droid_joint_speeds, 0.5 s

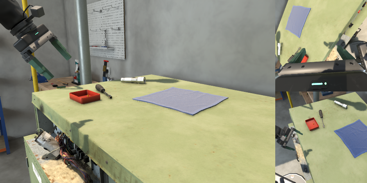R joints -107 -3 84 -36 91 -65, 147 350 1356, 53 29 -80, -9 -92 -39, 110. Torso joints 480. Camera 470 -278 1437, -11 96 -25, 99 11 -1

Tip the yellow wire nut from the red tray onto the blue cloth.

[-0.03, 0.14, 0.02, -0.06, -0.20, -0.12, 0.36, 0.000]
